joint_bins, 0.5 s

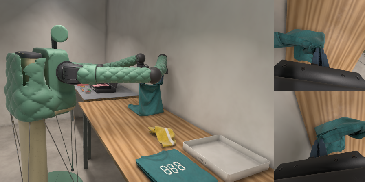R joints 91 43 -80 79 87 -107 -35, 907 -353 307, -8 -8 -99, -94 33 5, 4. L joints 83 0 -71 87 81 -102 155, 709 -286 307, 1 -11 -99, -94 33 -5, 3. Torso joints 653. Base. Camera -594 -1510 644, 70 68 -23, 71 -71 5

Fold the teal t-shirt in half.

138 110 100 118 127 126 135 0 112 147 137 142 128 145 120 0 116 128 128 128
